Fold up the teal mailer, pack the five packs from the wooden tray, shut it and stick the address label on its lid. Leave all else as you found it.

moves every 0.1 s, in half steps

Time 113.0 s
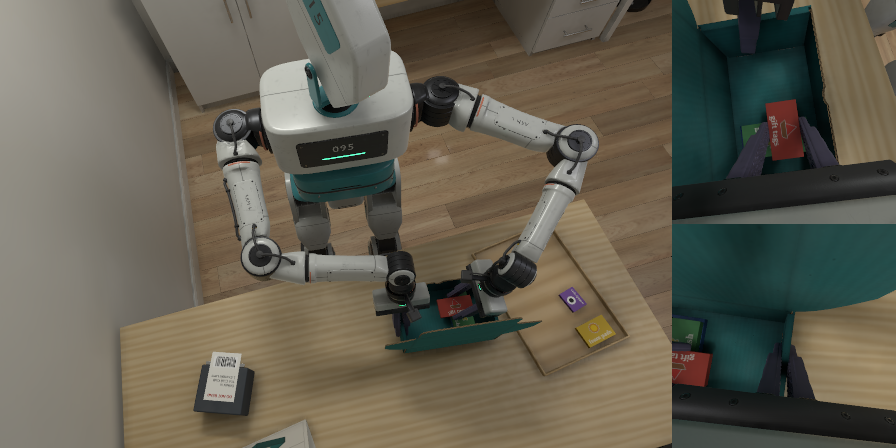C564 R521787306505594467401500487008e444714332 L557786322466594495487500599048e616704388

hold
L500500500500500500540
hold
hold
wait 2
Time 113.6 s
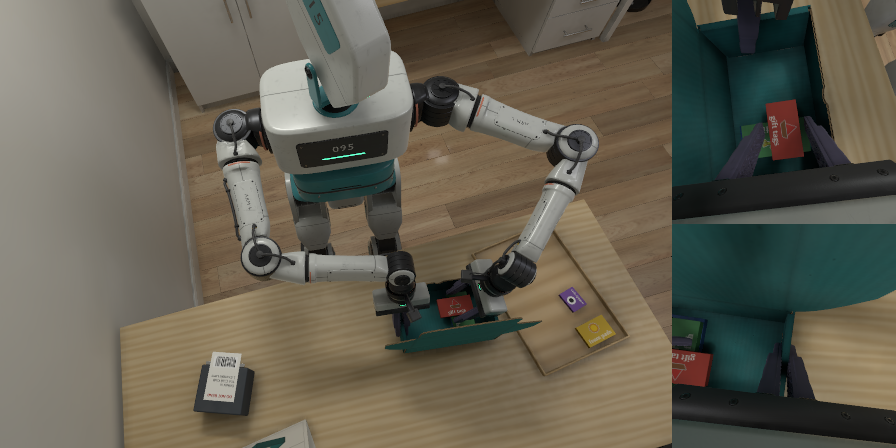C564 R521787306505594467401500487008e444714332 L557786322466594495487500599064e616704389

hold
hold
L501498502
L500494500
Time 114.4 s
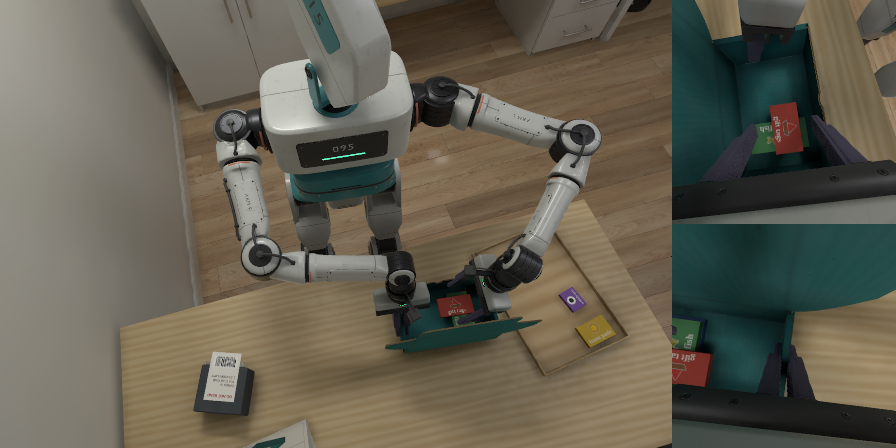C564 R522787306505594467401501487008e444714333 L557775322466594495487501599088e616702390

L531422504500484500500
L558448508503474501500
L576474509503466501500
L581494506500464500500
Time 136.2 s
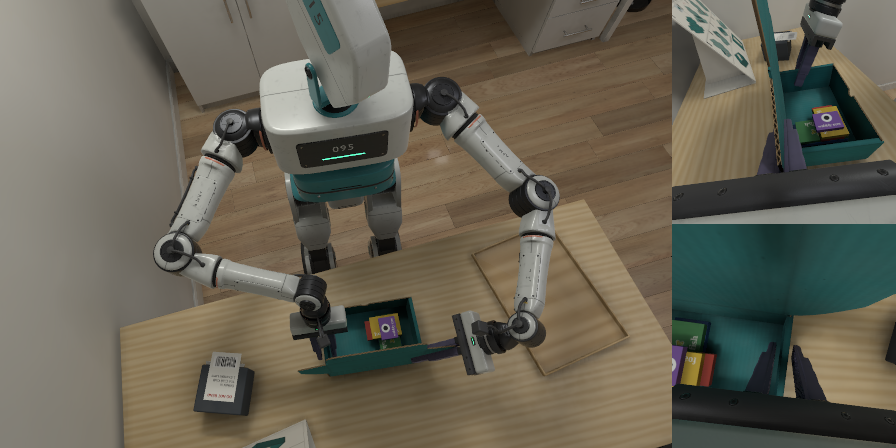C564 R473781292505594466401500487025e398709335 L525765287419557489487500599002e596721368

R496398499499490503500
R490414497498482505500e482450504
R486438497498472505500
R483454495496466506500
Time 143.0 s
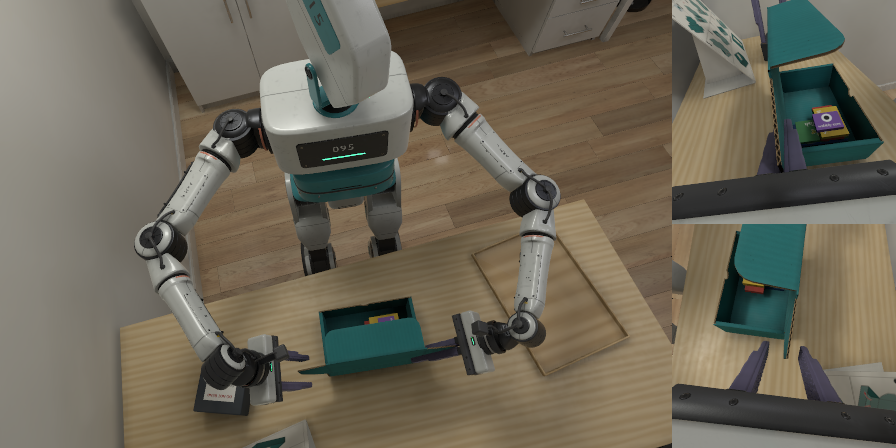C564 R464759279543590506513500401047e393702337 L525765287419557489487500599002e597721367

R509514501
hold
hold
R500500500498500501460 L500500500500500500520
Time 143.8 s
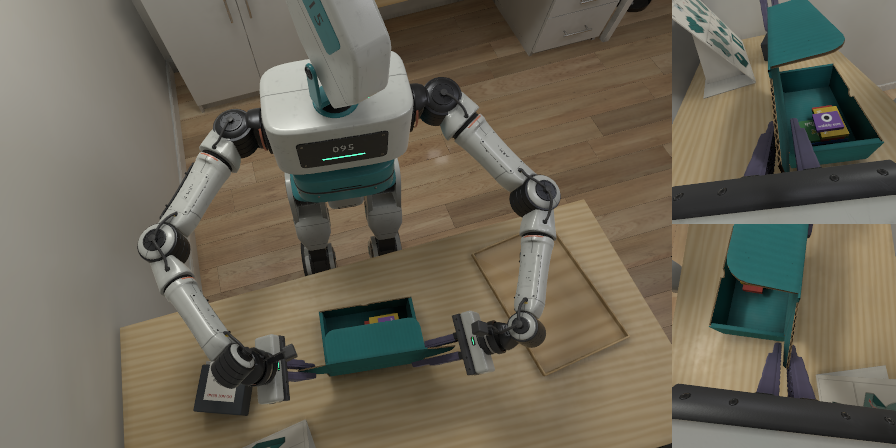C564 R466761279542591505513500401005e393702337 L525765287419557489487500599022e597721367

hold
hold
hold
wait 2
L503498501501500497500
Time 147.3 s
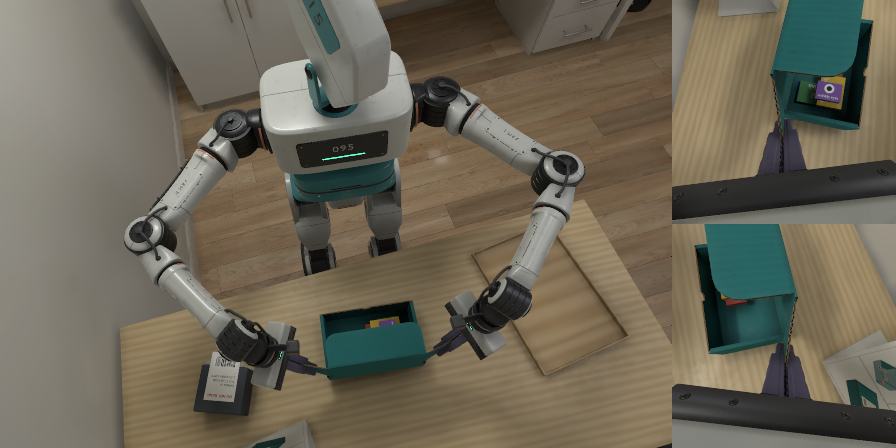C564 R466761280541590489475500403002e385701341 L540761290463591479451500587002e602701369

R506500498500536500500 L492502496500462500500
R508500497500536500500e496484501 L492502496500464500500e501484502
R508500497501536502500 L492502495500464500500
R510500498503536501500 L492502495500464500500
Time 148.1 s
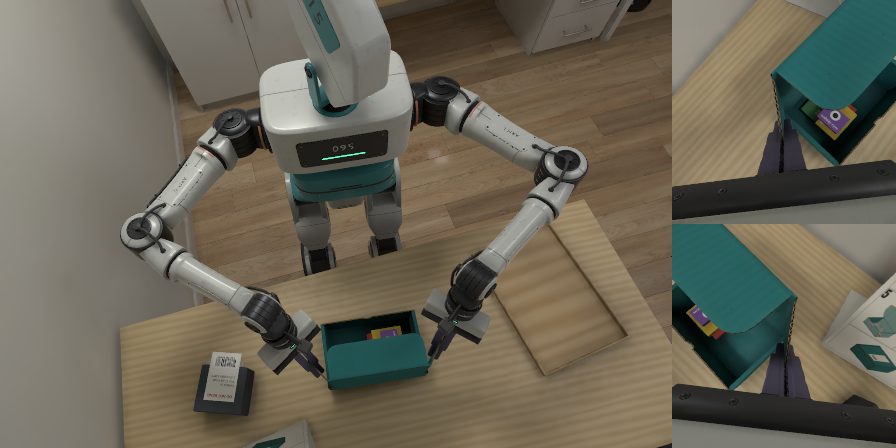C564 R470761279530590469428500431002e387697340 L537761288479590463412500548002e601696368

R513502495500536500500 L488502491500464500500
R513502495500536500500 L488502491498464501500
R513502495500536500500 L488504491498464501500
R513504495498536501500 L488504491498464501500
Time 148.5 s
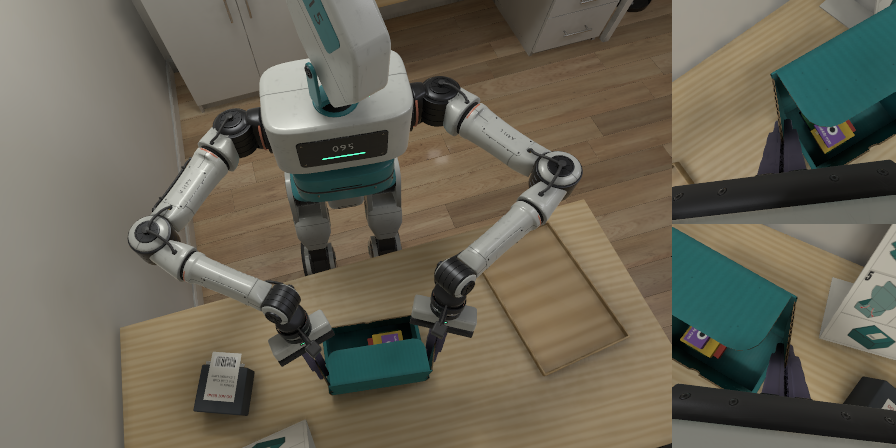C564 R472761278522590462413500450002e392696337 L535761286489590458403500526002e597695364

R513504495497536499500 L488504491496464501500
R513504495496534499500e533492486 L488504491494464500500e471490479
R512506498493534498500 L487506494492466501500
R510508503488532496500 L489510498485470501500
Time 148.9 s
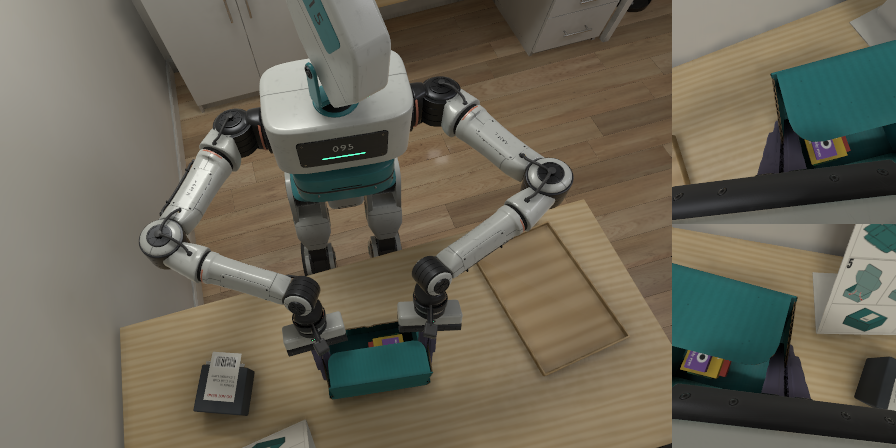C564 R476762277510588453402500478002e399695334 L532762285502588452400500496002e591694360

R507512508482526496500 L491512503478474499500
R504516511475518494500 L493516509472482500500
R502518512470510494500 L496520512467490497500
R498520511467504497500 L500520511466496495500
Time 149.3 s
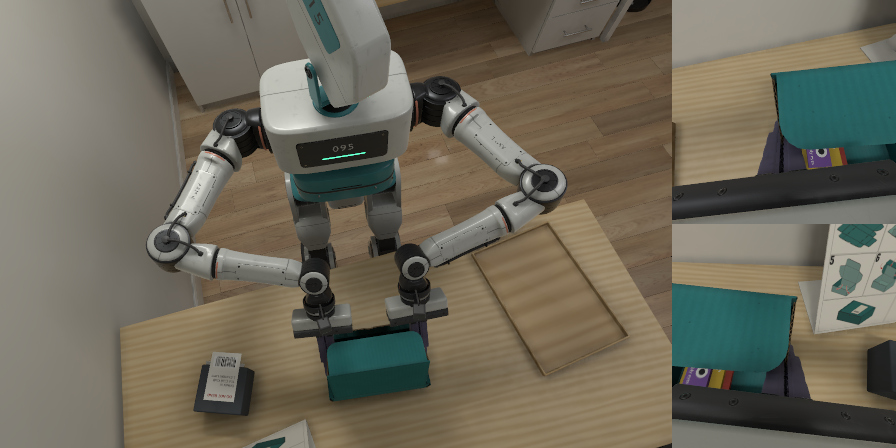C564 R477764279506576435400502492002e400699334 L530764286511576436402498482002e590697359

R498520511467500497500 L500522511466500495500
R497522510467498497500e498530501 L502522510468502493500e501522502
R496520508470496498500 L502520510470504494500e498532501
R498512507483498500500 L501514508482502496500
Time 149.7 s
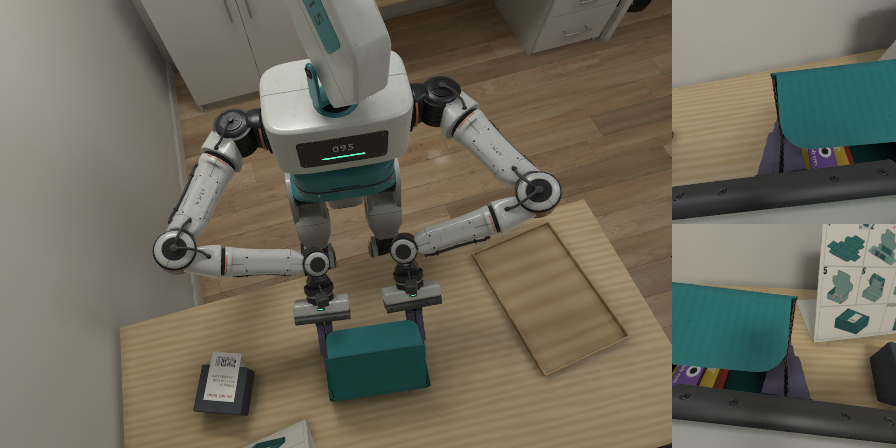C564 R476768281509556418401502490002e399706334 L530768288512556418401498484002e591704359

hold
R500502500
hold
L500504500500500500510
L500502500
hold
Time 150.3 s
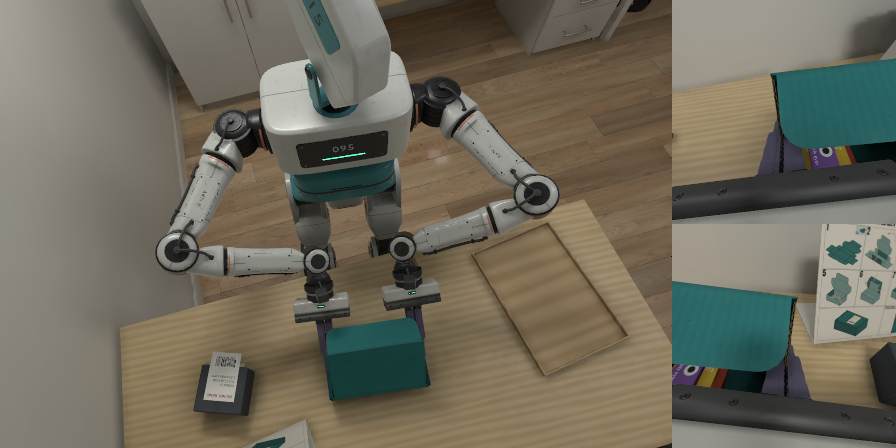C564 R476769282509554416401502490002e399707334 L530769289512554417401498484002e591706359

hold
L500500506502500499500
L497490544511502500500
L494476583522506501500
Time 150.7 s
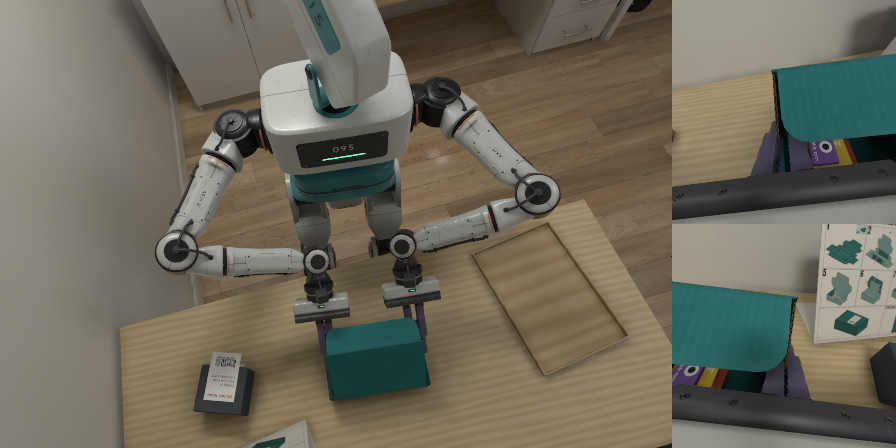C564 R476769282510554417401502490002e399707334 L530768293511557419401498485012e592705360

Re502498499 L502460597528508500500e535450526
L512448591532510499500e545434537
L517434577534514500500
L517422558532518501500
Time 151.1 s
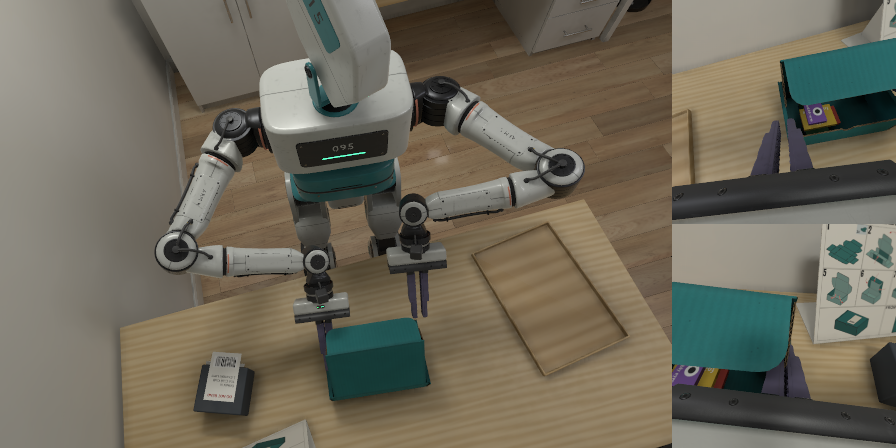C564 R476769282510554417401502490002e399706334 L531757312505573432400500493012e601693368

L508408521528522500500
L498402482521524499500
L486410450516526498500
L475430431513528500500
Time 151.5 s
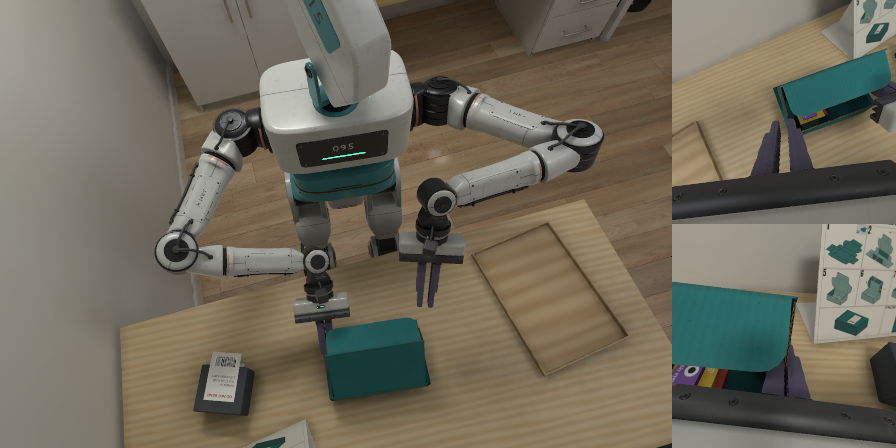C564 R476769282510554417401502490002e399706334 L531738311495584445401501511012e605682375

L466460414509524501500e462482465
L459488404504522501500e450492452
L457510405502520499500
L457528418502518499500
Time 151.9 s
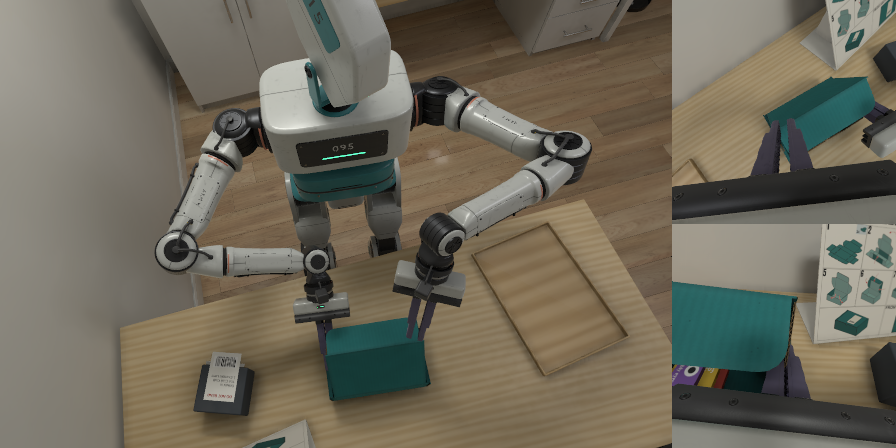C564 R476769282510554417401502490002e399706334 L523733291486587452404499528012e595681365

L458552445499514498500
L464566471497508499500
L479548489
L495520498
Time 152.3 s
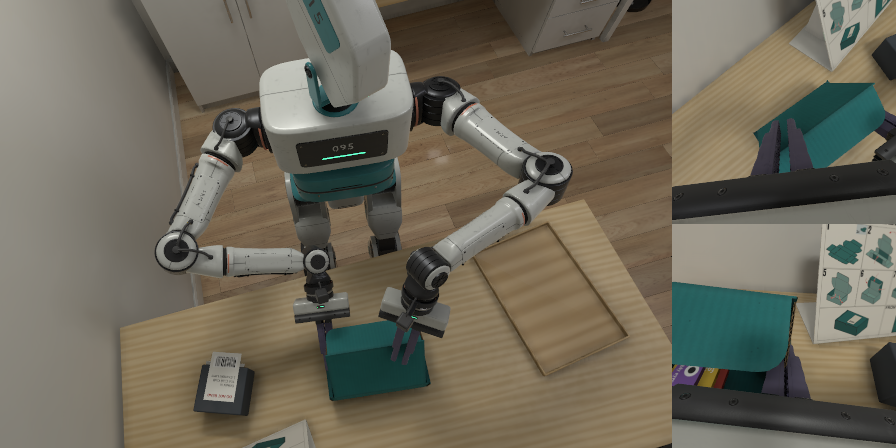C564 R476769282510554417401502490002e399706334 L516744283483587454406500535012e588686359

hold
hold
L500500500
hold
R500502500500500500514
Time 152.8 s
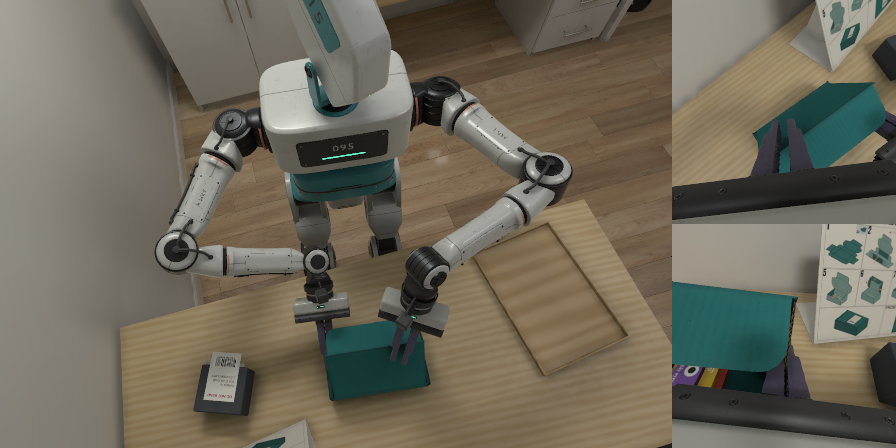C564 R476769282510554417401502490002e399706334 L515744283483587453406500535012e588687359

hold
hold
hold
R497492520505500502500
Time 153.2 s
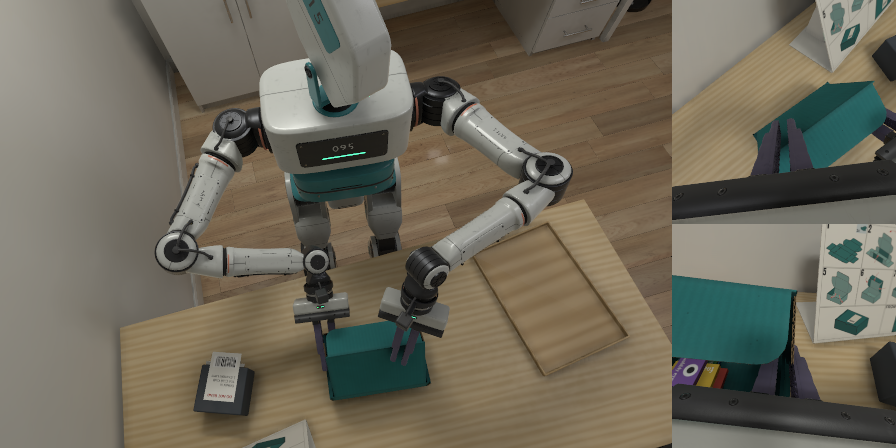C564 R476769282510554417401502490016e399706334 L515744283483587453406500535012e588686359

R492484560514496503500
R491476586521494505500
R494470594524490506500e479464506
R498464592525486506500e480456509 Le500502500
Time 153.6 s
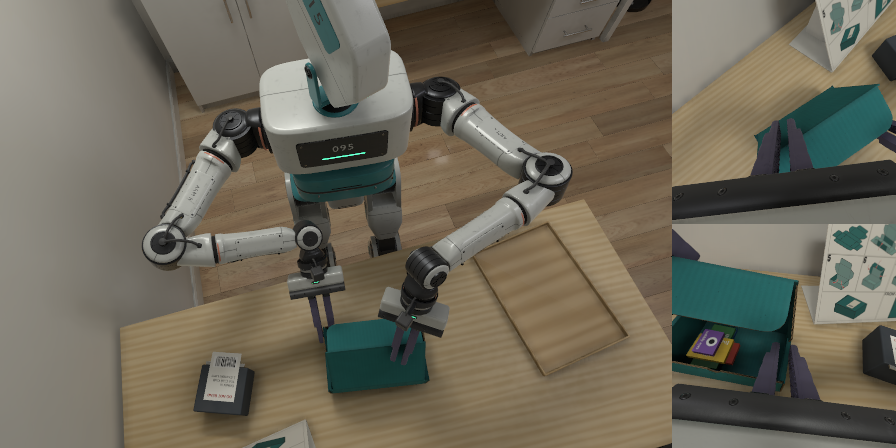C564 R475763301512567427401500483016e395701336 L515744283483587453406500535012e588687359

R503460590528482507500e478452510
R516454573526478507500 L499504504
R535448549522474507500 L498508513
R552450519517472505500 L497514520
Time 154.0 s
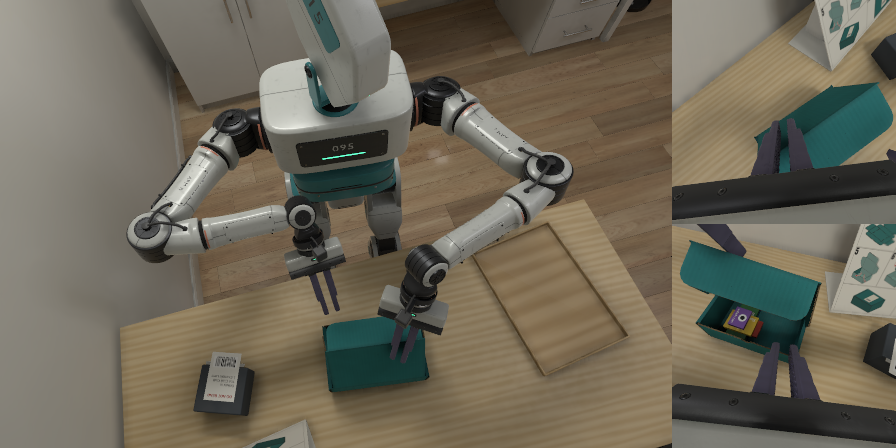C564 R478754314519578441405499469016e393691337 L515745284483587453406500535012e589687359

R566462493511474502500 L498516524
R571486472507480502500 L498518524
R570514457503488501500e552506479 L499520522
R553538459500492500500e541514483 L497522520
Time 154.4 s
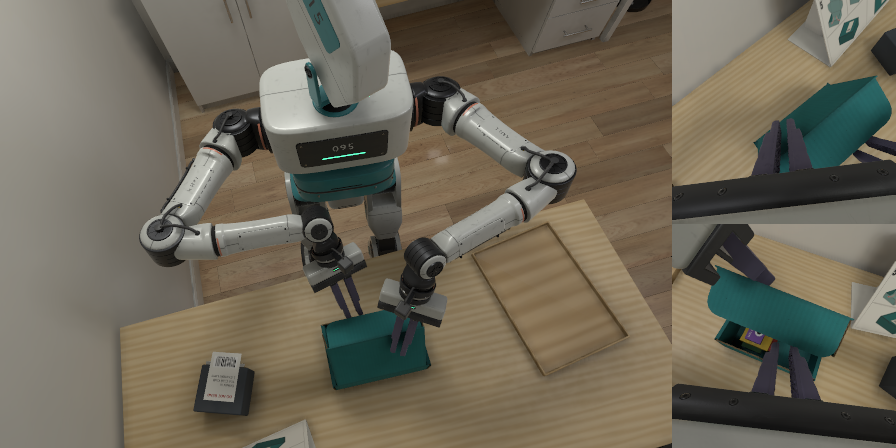C564 R493753309524583450410499456017e401689334 L516747288484586452406501534010e591688360

R536548465 L489530529
R525550476 L486544537504504501500
R515548488 L484560544
R505548502 L488576543e504522499
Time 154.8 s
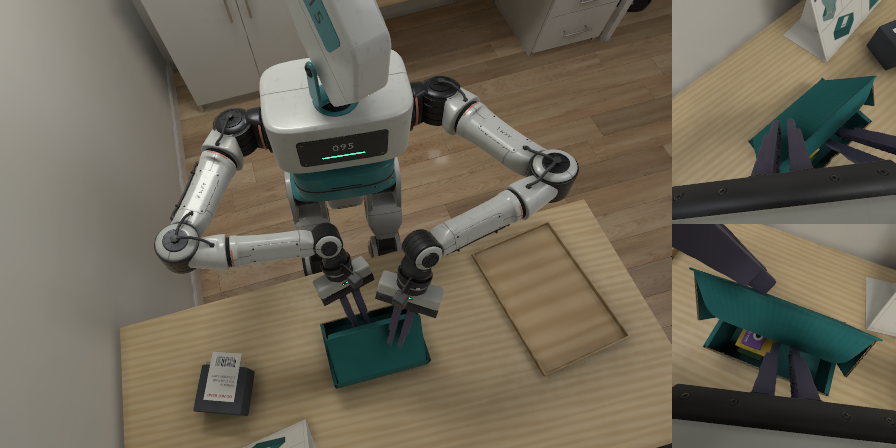C564 R496766306525583450411500454016e405696332 L514751294482585451406500535011e593689362

R503534503 L494576536e501524497
R504520505 L498566529e499522496
L500550517e496516495
R500496500 Le497504497
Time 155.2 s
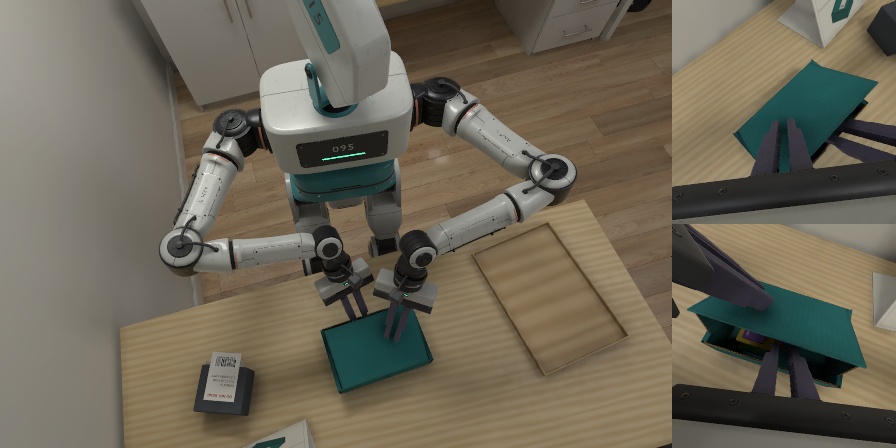C564 R497770307526582450411500454016e406700332 L513760298482586453406500535012e593692362

hold
hold
hold
R496500512500490500500 L500516506
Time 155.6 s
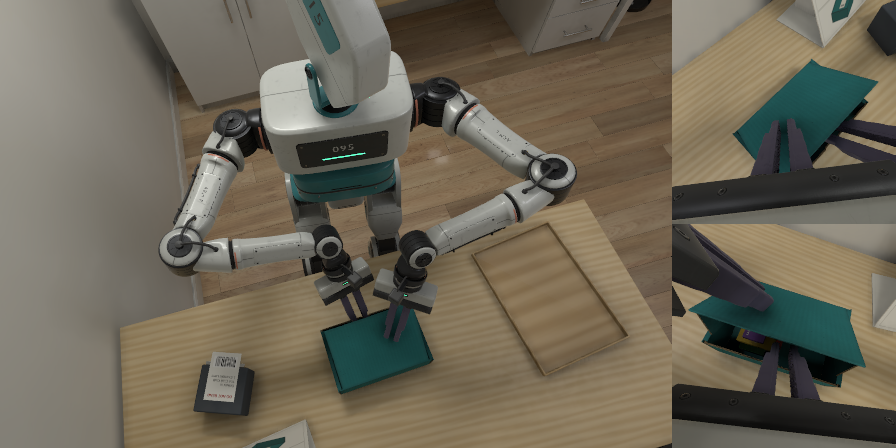C564 R497770308527582449412500453016e406700332 L513760299482586453406500535012e593692362

R492500524500482500500 L498522511
R490500531500478500500 L497526514
R492500531500478500500 L497524514
R496500518500486500500 L495518510
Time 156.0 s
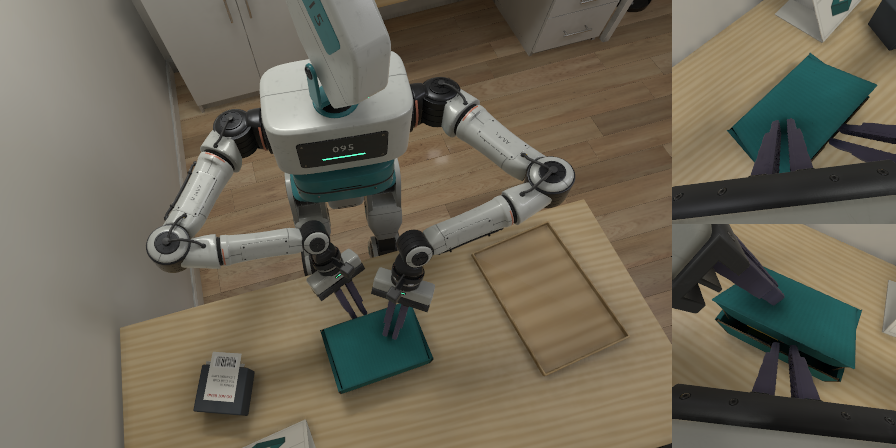C564 R494770314534582454420500440016e399700334 L513764301482586453406500535012e593694361

hold
hold
R500498500 L499506504
Re502490499
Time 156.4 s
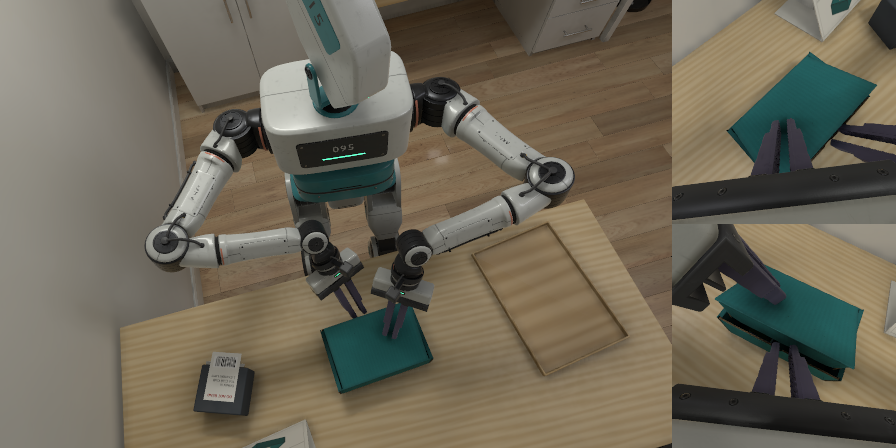C564 R494770314535582455421500439016e398700334 L512764301483586453406500535012e593694361

hold
hold
hold
R476490522500500500514 L498514505502500499488
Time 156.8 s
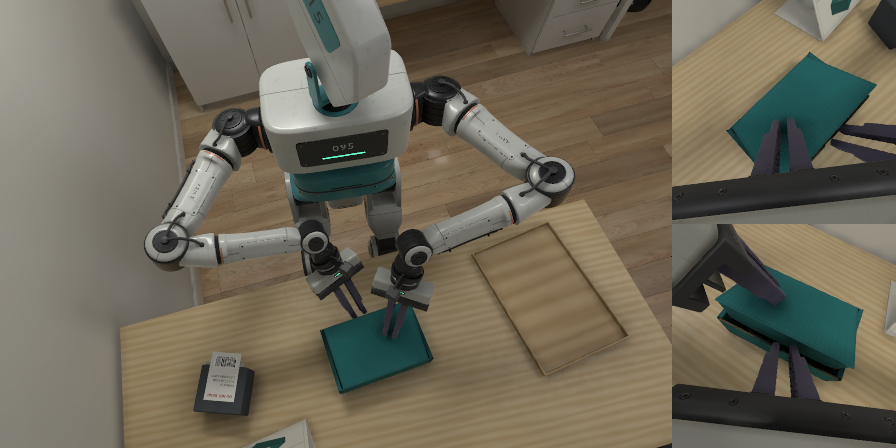C564 R494770314535582455420500439016e398698334 L512764301483586453406500535012e593694361

R449476540 L498522507
R433474531 L497532510
R433478508500500500500 L497540510
R440482494 L500546506
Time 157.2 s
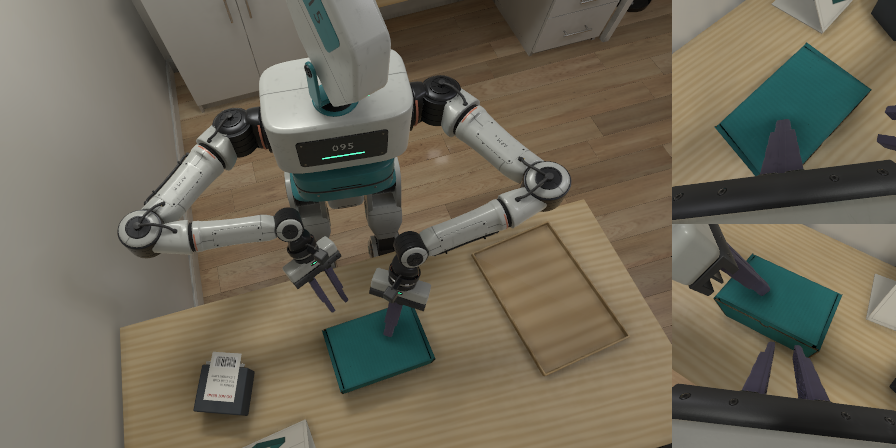C564 R482765320535582454420500439030e385696341 L512770303483586453406500535000e592697360

R451482488502500499500e441486543 L499544504
R462478482509498488500e433488556 L501528502
R472476476516494475500e426498572 L501516502
R477474472519494470500 L503490501
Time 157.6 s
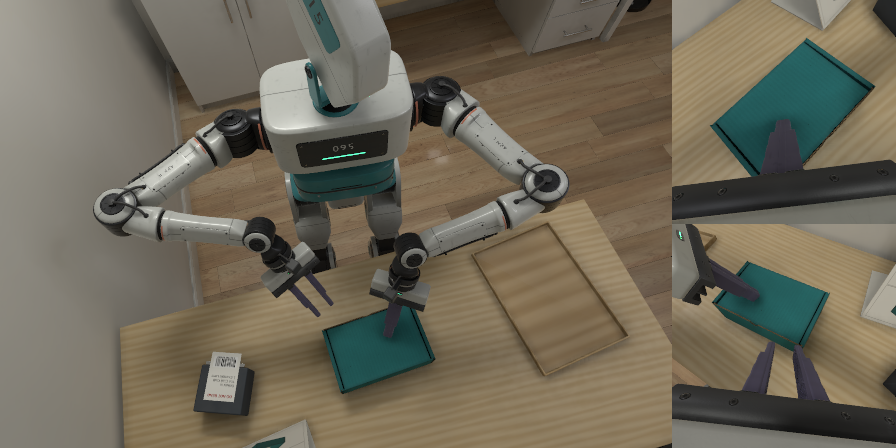C564 R472759315546580462423515438030e370694354 L512773303483586452406500535000e593699360

R478472476518494468500 L508460499504498501500e507470506
R479468478518494468500 L526440490501492502500
R478470476518494468500 L546444485500486500500
R480472475518494468500 L558456479500484500500
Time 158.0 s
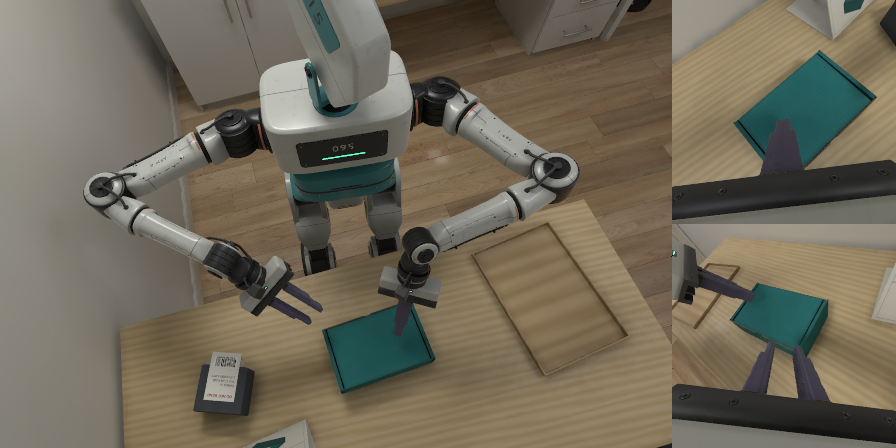C564 R468753310566571475432541439030e360696366 L519762301486587452404500528000e596694363

R481472477520494467500 L559464476500484500500
R485474482520496467500 L538478486500488500500
R493480486521498469500
R505492490521504471500 L501500497
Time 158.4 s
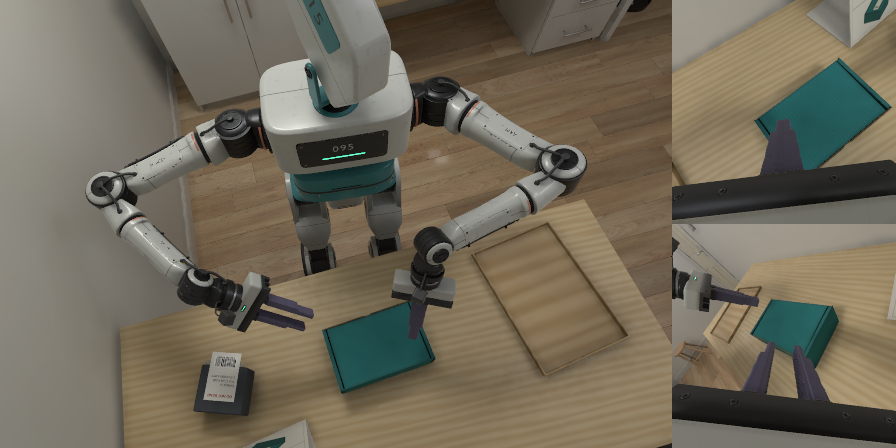C564 R465748306581556486446565446030e358700369 L525758298489587451402499522000e599692367

R515500494524506472500
R519502499524508472500 L500500500
R519504499524510472500
R517506500525510474500
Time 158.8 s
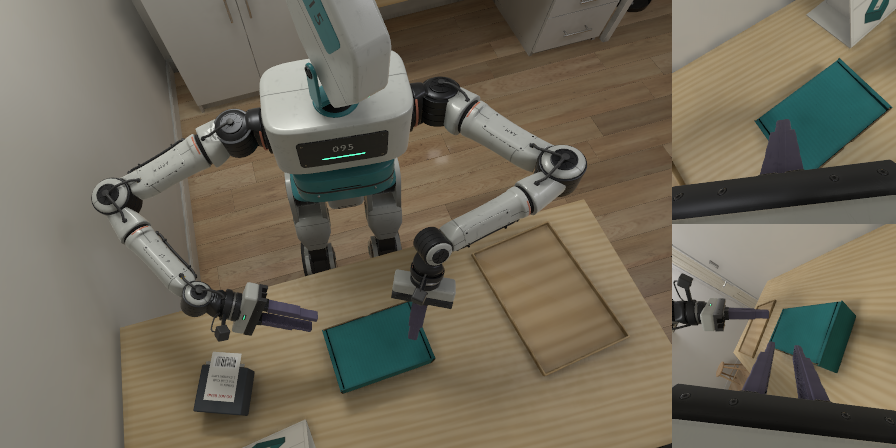C564 R469748305591541489458583463030e359705368 L525758298489587451402500522000e599692366

R517506500525508474500
R518504498525510474500
R519504499524510472500
R519506499524510472500
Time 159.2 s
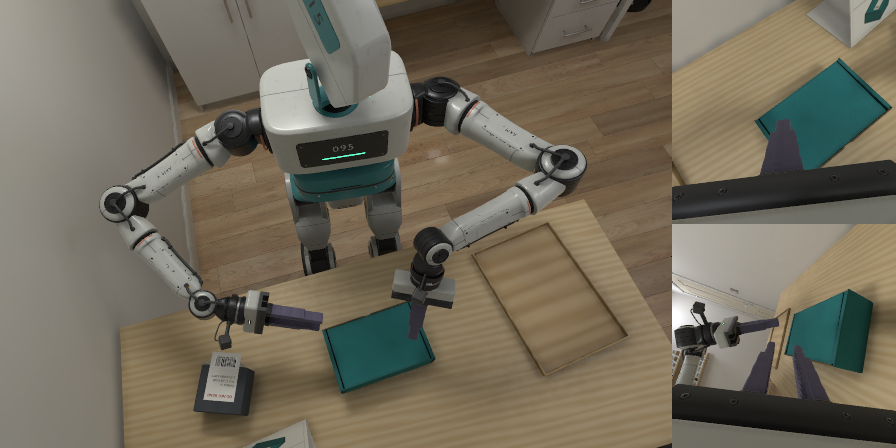C564 R473749305597524489475595482030e360711367 L525758298489587451402500522000e599692366

R516504498525510474500
R506504498523512475500
R487504500520516478500
R448504502514524486500
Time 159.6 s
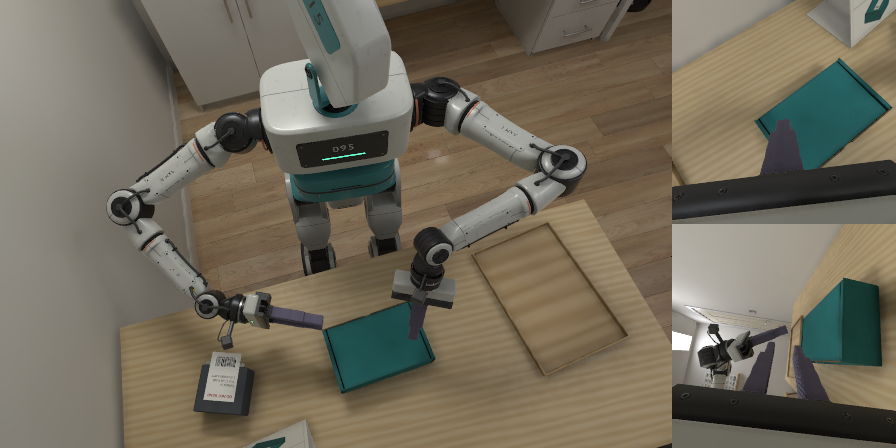C564 R472750305598509481491600500030e360717369 L525758298489587451402500522000e599692366

R413500502507528495500
R396500502503530501500
R394500501503530503500
R394504503503530503500
